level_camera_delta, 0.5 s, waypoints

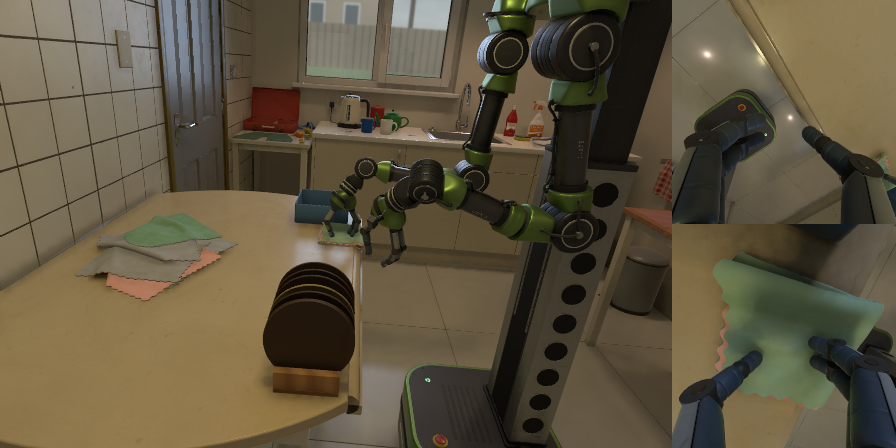R 53 543 1316, 1 100 0, 95 -1 32, 50, tips 0 -32 145, 12 34 147, -12 36 147. L 133 437 930, -10 99 9, -74 -14 65, 40, tips 0 29 146, 12 -28 146, -12 -28 146. Base. Camera 1342, 2 36 93, 100 -6 0

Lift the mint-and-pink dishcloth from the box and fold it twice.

R505500500500500500499t500498500i500498500m500496500 L505498500500500500501t500500500i500500500m500500500 B500500500
